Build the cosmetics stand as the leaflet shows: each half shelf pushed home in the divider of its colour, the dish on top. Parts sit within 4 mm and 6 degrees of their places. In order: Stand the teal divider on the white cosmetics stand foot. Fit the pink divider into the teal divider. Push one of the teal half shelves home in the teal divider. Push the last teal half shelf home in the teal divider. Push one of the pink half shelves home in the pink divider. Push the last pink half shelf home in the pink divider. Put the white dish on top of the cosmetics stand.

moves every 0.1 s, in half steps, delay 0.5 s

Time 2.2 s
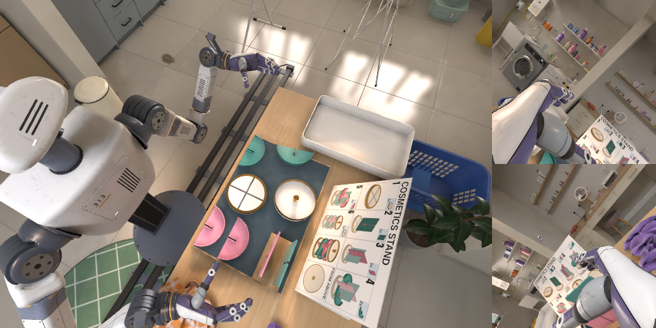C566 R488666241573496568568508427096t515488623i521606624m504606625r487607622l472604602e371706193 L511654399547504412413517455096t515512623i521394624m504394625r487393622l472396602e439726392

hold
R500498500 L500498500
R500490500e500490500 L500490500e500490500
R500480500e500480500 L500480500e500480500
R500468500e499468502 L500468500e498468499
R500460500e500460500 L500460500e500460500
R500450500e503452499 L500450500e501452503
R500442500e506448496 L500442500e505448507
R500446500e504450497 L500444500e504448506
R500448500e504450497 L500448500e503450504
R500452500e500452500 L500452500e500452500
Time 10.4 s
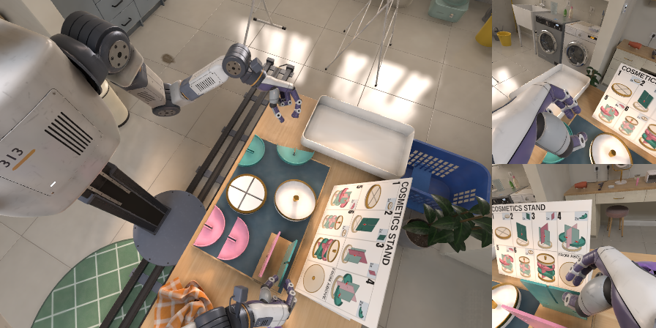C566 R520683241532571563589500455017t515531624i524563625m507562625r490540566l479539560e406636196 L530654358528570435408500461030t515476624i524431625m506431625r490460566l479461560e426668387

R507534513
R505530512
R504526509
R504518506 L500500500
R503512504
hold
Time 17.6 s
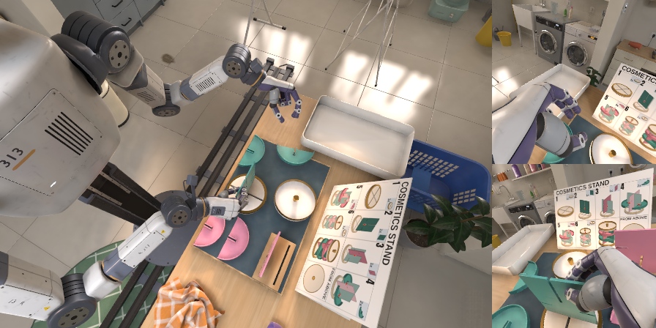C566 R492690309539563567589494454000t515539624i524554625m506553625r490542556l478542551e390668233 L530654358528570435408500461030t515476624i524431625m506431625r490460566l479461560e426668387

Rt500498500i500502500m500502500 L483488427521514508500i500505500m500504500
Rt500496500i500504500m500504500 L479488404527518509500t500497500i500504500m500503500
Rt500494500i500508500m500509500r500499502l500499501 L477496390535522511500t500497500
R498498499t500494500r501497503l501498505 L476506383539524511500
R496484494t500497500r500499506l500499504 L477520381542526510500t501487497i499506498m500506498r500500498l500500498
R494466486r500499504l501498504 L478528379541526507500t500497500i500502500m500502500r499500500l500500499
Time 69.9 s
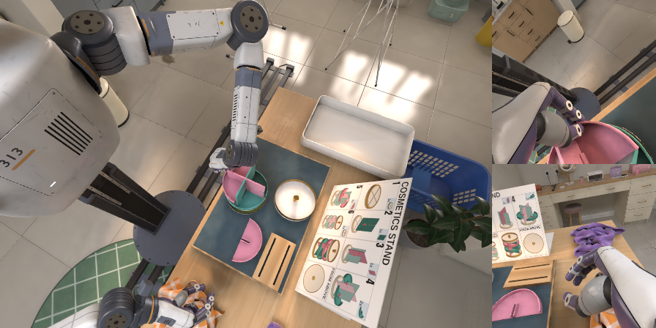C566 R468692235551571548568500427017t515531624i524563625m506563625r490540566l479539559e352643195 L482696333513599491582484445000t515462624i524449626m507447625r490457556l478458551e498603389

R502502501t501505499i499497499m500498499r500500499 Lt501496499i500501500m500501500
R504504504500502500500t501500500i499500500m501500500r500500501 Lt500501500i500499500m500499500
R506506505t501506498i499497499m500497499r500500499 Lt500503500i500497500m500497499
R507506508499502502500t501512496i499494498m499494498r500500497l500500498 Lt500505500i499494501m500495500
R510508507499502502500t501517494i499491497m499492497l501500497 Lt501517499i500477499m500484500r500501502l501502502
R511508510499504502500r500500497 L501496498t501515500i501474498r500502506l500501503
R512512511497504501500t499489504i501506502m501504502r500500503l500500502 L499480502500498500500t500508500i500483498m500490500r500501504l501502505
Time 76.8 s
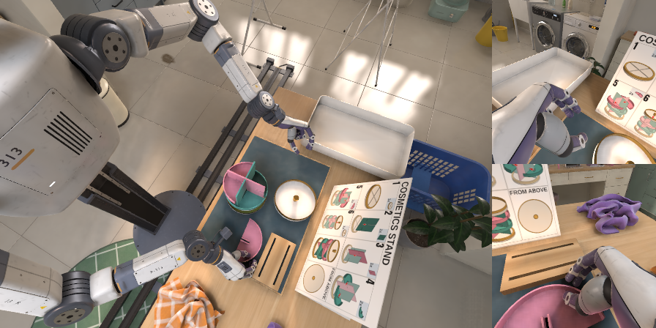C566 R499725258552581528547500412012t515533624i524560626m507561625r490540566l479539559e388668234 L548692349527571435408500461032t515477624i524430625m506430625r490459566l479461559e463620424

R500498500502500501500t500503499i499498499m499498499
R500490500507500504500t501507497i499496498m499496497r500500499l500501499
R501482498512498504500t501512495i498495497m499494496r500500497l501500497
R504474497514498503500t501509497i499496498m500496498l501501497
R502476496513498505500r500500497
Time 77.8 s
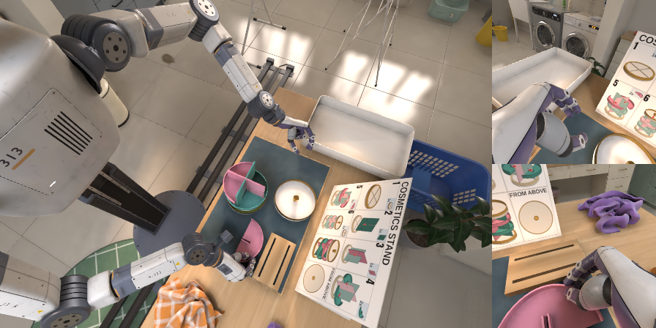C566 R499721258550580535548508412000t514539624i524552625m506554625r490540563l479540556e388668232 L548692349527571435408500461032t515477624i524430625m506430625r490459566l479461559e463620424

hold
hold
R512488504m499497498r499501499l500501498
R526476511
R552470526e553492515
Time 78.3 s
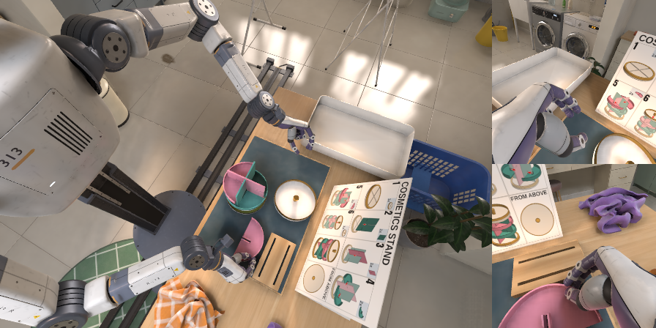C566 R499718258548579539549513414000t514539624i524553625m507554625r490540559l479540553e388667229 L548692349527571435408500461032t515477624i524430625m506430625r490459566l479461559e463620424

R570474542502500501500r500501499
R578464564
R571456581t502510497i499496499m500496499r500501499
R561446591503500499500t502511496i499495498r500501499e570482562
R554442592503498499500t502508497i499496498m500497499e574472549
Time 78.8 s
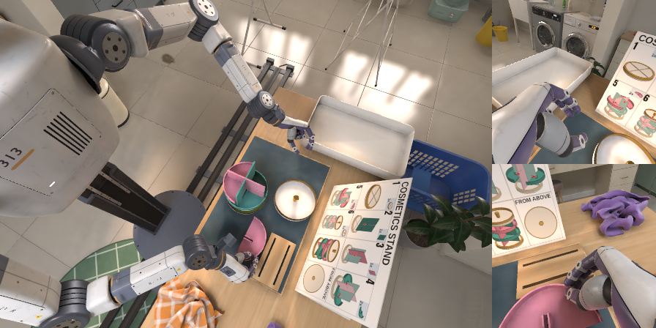C566 R504714260548579539549513414000t514539624i523553625m506554625r490541557l478541551e392666230 L548692349528571435408500461032t515477624i524430625m506430625r490459566l479461559e463620424

R547440589503498499500e578460524
R537444577i499497499e578452506
R515458559503500499500e557460493
R491474540e530476486
R479490523e511490483
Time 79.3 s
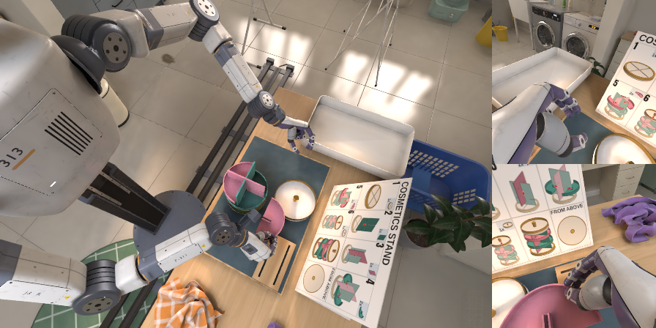C566 R520704278548578541549515414000t514539624i523552625m506555625r490543556l478542551e410662243 L548692349527571435408500461032t515477624i524430625m506430625r490459566l479461559e463620424

R482496513e505494485
R492500503e503494490
hold
hold
hold
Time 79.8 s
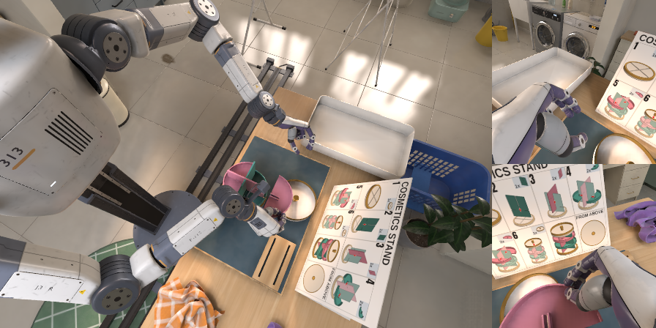C566 R523695292548577542550516415000t515539624i523553625m506554625r490543556l478541551e421655242 L548692349527571435408500461032t515477624i524430625m506430625r490459566l479461559e463620424

hold
R497500501503498499500
R496500500505498498500
R493502501505498498500
R492500503
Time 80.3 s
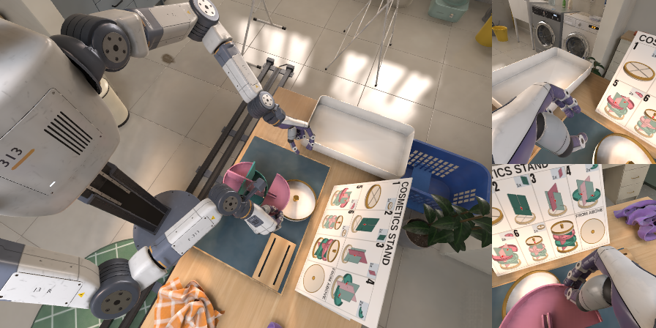C566 R522695292548577542550516415000t515539624i523553625m506554625r490543556l478541551e422654241 L548692349527571435408500461032t515477624i524430625m506430625r490459566l479461559e463620424

R489500504503498499500
R488498505
R488500505
R487500507t500509497
R488500505
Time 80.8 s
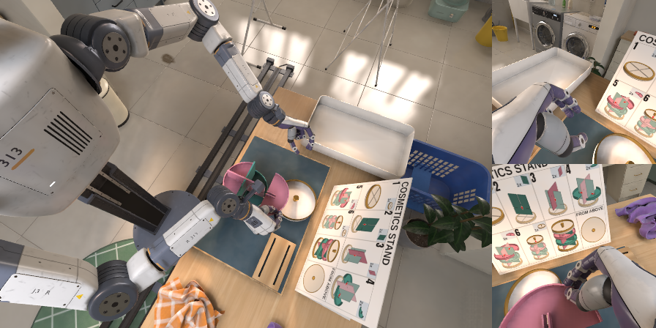C566 R521696292548575545551518416000t515539624i523553625m506554625r490543556l478541551e420655240 L548692349527571435408500461032t515477624i524430625m506430625r490459566l479461559e463620424

R487500507
R488500505
R487500507
R488500505
R487500507
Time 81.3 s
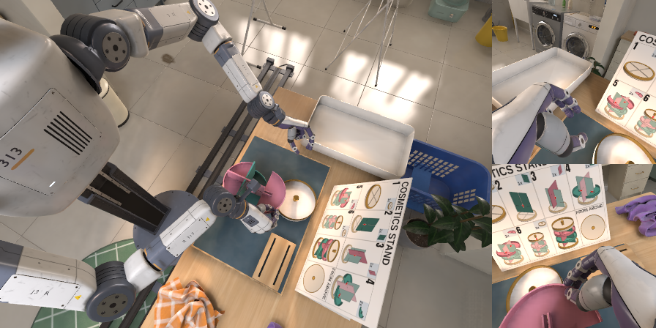C566 R518695294548575546551518416000t514539624i523553625m506554625r490543556l478541551e419656239 L548692349527571435408500461032t515477624i524430625m506430625r490459566l479461559e463620424

R488500505
R488500505
R488500505
R487500507
R487500507e499502497
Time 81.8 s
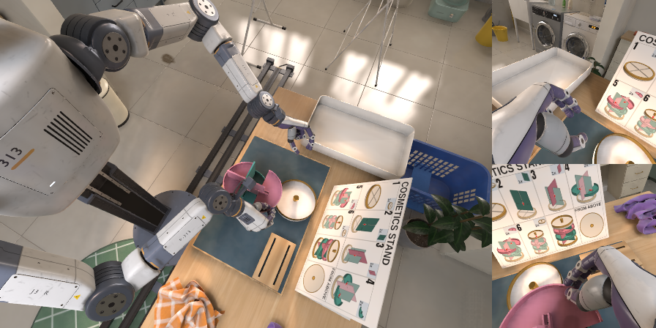C566 R515695295548575546551518416000t514539624i523553625m506554625r490543556l478541551e417657239 L548692349527571435408500461032t515477624i524430625m506430625r490459566l479461559e463620424

R488500505
R489500504
R488500505
R486500506
R486500506
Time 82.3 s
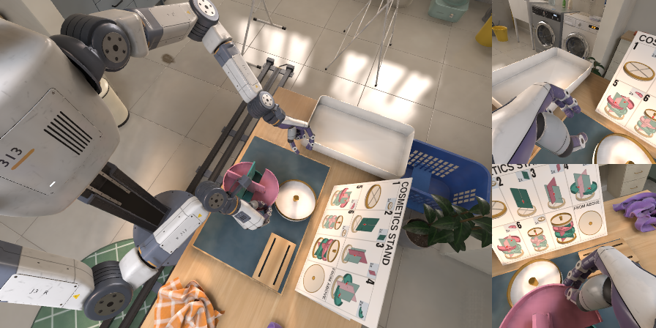C566 R512696297548575546551518416000t514539624i523553625m506555625r490543556l478542551e416658240 L548692349527571435408500461032t515477624i524430625m506430625r490459566l479461559e463620424

R488500505
R488500505
R488500505
R488500505
R488500505
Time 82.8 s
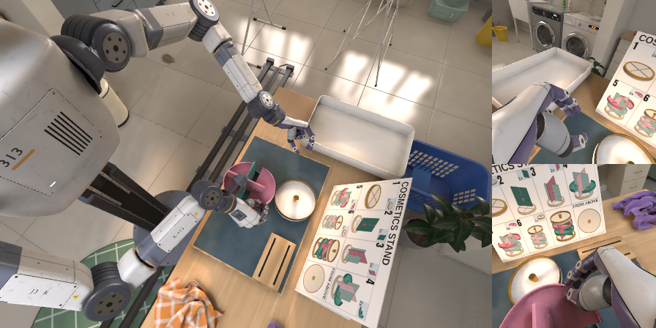C566 R509696298548575546551518416000t514539624i523553625m506554625r490543556l478541551e414659239 L548692349527571435408500461032t515477624i524430625m506430625r490459566l479461559e463620424

R488500505
R488500505
R488500505
R491500504
hold
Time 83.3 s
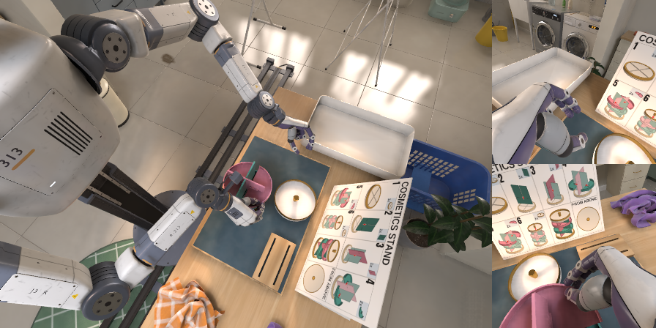C566 R507696299548575546551518416000t514539624i523553625m506554625r490543556l478542551e413660240 L548692349527571435408500461032t515477624i524430625m506430625r490459566l479461559e463620424

hold
hold
Rt501504499i500498499m500499500 L500502496500502500500
Rt500499500i500500501m500499500 L499504488500506500500
Rt500498500i500502500m500502500 L498508481500510500500
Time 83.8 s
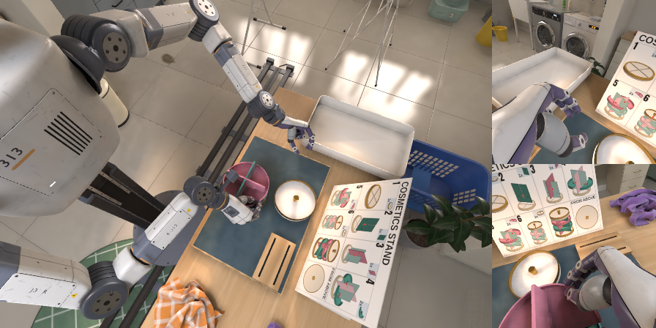C566 R505696300548575546551518416000t514539624i523553625m506554625r490543556l478541551e411661240 L548692349527571435408500461032t515477624i524430625m506430625r490459566l479461559e463620424

Rt500496500i500504500m500504500 L498508477500512500500
Rt500490500i500514501m500511500r500499502l500499501 L498512472502514501500
R498496499t501479500i500523500m500521500r500497503l500498505 L498514468502516501500
R495482497t501481500i500520499m500520500r500498506l500499504e505494491 L497516461502520501500
R488468492496498500500i500513499r500499504l500499503e505492482 L497518456500522500500
R483460480486490497500t500495500l501499504 L497520453502524501500
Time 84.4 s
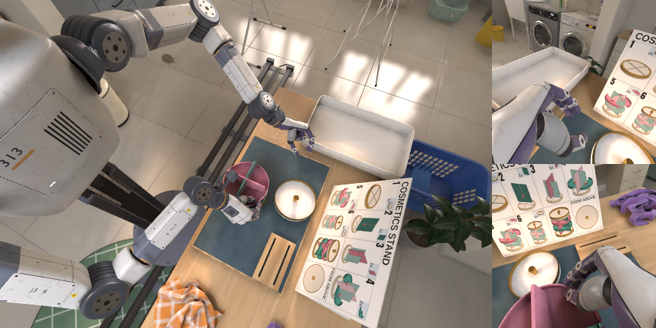C566 R505696300548575546551518416003t514537624i523554626m506556625r490543556l478541551e411661240 L548693347525571434406500465032t515477624i524430625m506430625r490459566l479461559e464622423

R476466468470482496500r500500502l501499504 L496520451503524499500
R475482461461474494500r500500502l501500504 L498518452503524499500
R472498463455470491500r500500502l500500502 L497520449502524501500
R465514471453468487500r500500502e493484447 L498520452502526501500
R455522482452466485500r500500502e488486453 L498520452502524501500
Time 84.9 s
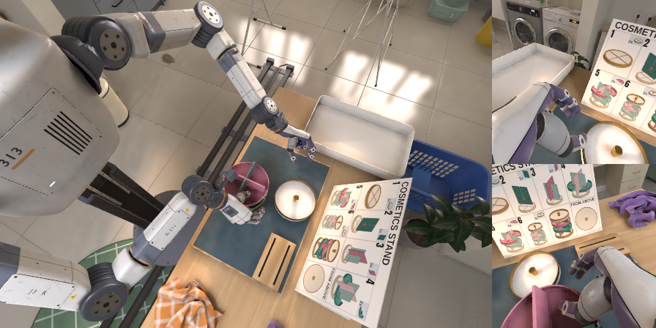C566 R503692299548576545552517416048t515516624i524578625m506579625r490540561l478540555e412660237 L547696338514571431402500479032t515477624i524430625m506430625r490459566l479461559e467624419

R445530494452466480500r500500502e481492461 L497522458501522498500
R436538503453466478500e477500470 L497522462501518498500
R433546509453466474500e473504478 L496526469500514500500
R435552510454466472500e475506483 L499524475502508501500
R438560507457466469500e475506487 L498524481502504501500
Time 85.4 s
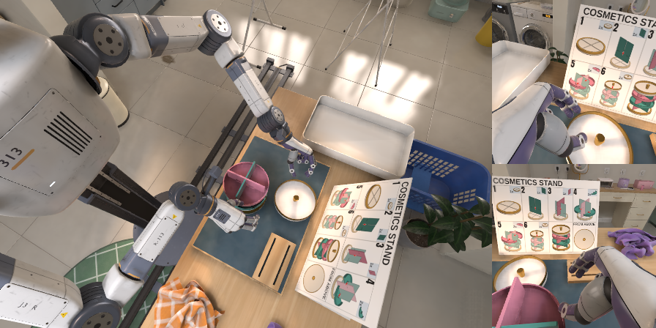C566 R496690291545585528569486429050t515514624i524579626m506579625r490540564l478539560e411656225 L545701327500573431400500500032t515477624i524430625m506430625r490459566l479461559e475625412

R444570505460466469500e479508494 L497522487500502500500
R450574502463468468500e482508500 L497516492
R457572501466470469500 L500512496
R469560500475476474500 L500510496
R478546500483482480500 L501508498
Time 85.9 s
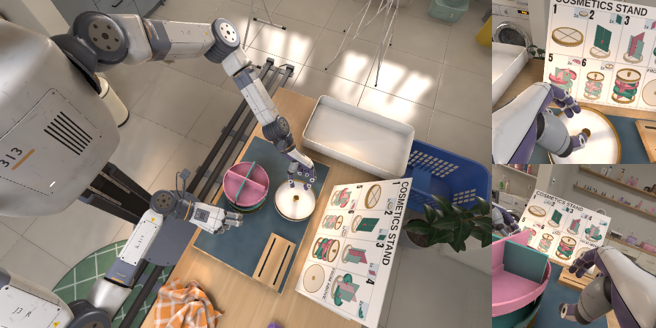C566 R482700291557582509578449463050t515514624i524579626m506579625r490540566l478539560e405657220 L544707319492573432401500512032t515477624i524430625m506430625r490459566l479461559e479627405

R487528498490490488500 L501506498
R494516499494494495500
R498506499 L499502497
hold
R500500500
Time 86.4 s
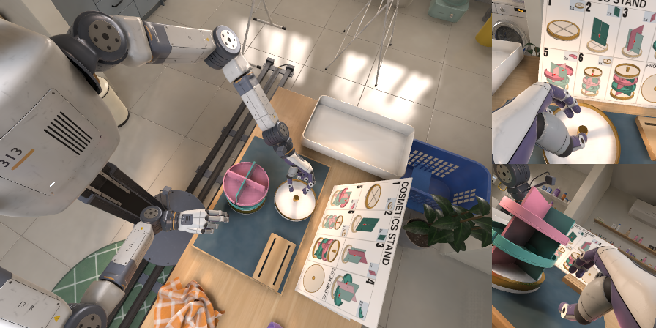C566 R472715291574567503567426498050t515514625i524579626m506579625r490540566l478539560e402659221 L544710317492573432401500512032t515477624i524430625m506430625r490459566l479461559e479630403

hold
hold
L497514496
L497526492
L496536487
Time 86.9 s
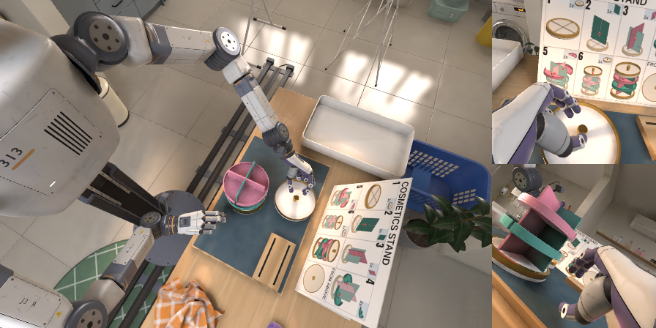C566 R471718291576565504565424503050t515514625i524579626m506579625r490540566l478539560e401659222 L544711317492573432401500512032t515477624i524430625m506430625r490459566l479461559e479631403

L499534488
L499532488
L498526490
L497520492
L500512496
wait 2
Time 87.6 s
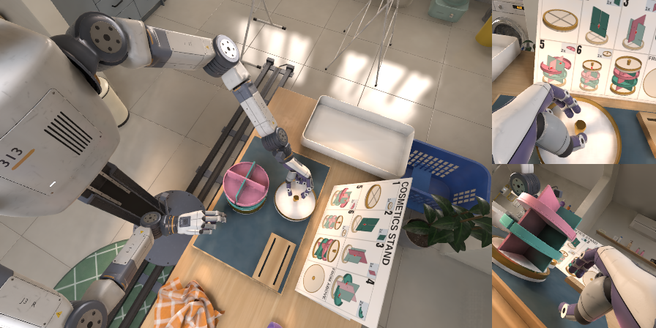C566 R471718291576565504565424503050t515514625i524579626m506579625r490540566l478539560e401659222 L544717314492573432401500512032t515477624i524430625m506430625r490459566l479461559e478637399

hold
Lt500495500i500504500m500504500
hold
Li500504500m500504500
Lt500496500i500504500m500504500
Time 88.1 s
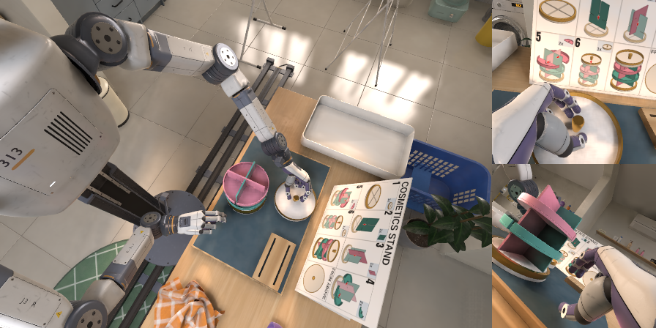C566 R471718291576565504565424503050t515514625i524579626m506579625r490540566l478539560e401659222 L543721313492573432401500512032t515477624i524430625m506430625r490459566l479461559e477639397

Lt500496500i500504500m500504500
Lt500496500i500505500m500504500
Lt500496500i500505500m500504500
Lt500501500i499500500m500504500
L500498500i500499500m500504501
L500488500t500495499i500504499m500501500
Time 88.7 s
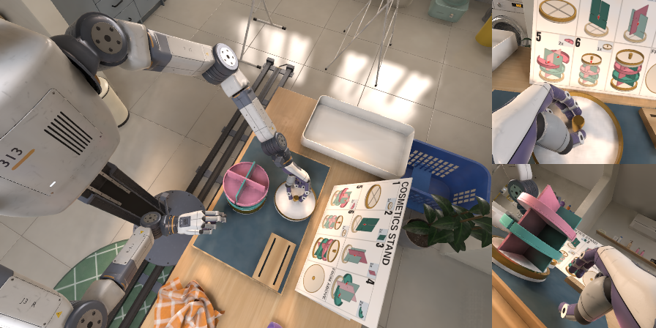C566 R471718291576565504565424503050t515514625i524579626m506579625r490540566l478539560e401659222 L543721313492573432401500512019t515470624i524436625m506436625r490459566l479461559e477639397

L499476497t501489497i499507498m500503498r500500498l500499499
L499468497r500500497l501500497
L501468498t502489497i499506498m499504497l501499497
L499478502t502488497i499507498m499505498r500500497
L500484500t503486496i499508498r500500497l500500498
Lt503485496m500505498l500500498
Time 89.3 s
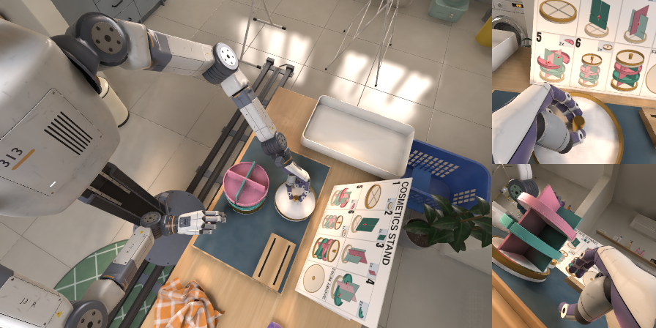C566 R471718291576565504565424503050t515514625i524579626m506579625r490540566l478539560e401659222 L543720313492573432401500512016t515470625i524438626m507440626r490459565l479461559e477638398

Lt503484495i499509497m500506497r500500497l500500498
Ll500499498
Lr500499497l500499498
hold
L497490496
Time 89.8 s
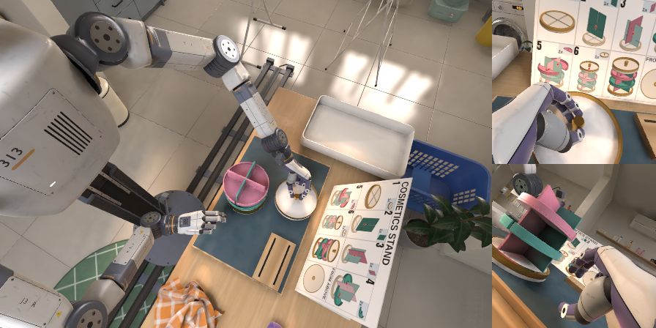C566 R471718291576565504565424503050t515514625i524579626m506579625r490540566l478539560e401659222 L543714313492573432401500512014t514468624i524439626m506440625r490459561l479460555e478634400

L495472488i498509497m500505498r499499499l500499499
L491450473
L484434456
L478422442e526460502
L474418436502500501500
